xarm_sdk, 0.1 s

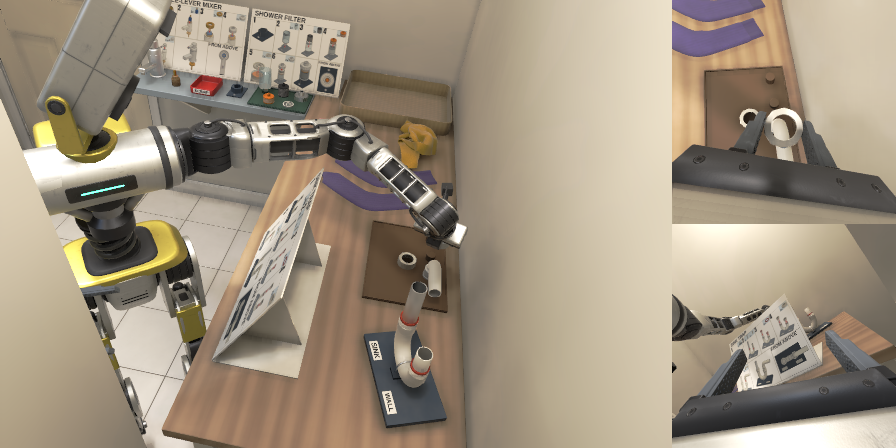R 216 -59 136, 46 85 26, 85 -34 -41, 110. L 333 690 166, -32 54 -77, 86 51 0, 50. Base. Camera 878 -15 923, -61 43 -67, 50 86 10
right.set_servo_cartesian([215.6, -58.9, 136.3, -57.8, -60.9, -57.4])
right.set_gripper_position(850)
left.set_servo_cartesian([332.5, 689.8, 165.7, 179.9, -39.3, 120.7])
left.set_gripper_position(384)
base.move(0.0, 0.0, 0.0)

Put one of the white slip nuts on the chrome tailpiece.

right.set_servo_cartesian([215.7, -59.0, 135.8, -57.8, -60.9, -57.4])
left.set_servo_cartesian([374.1, 665.8, 191.0, 180.0, -39.3, 113.1])
left.set_gripper_position(308)
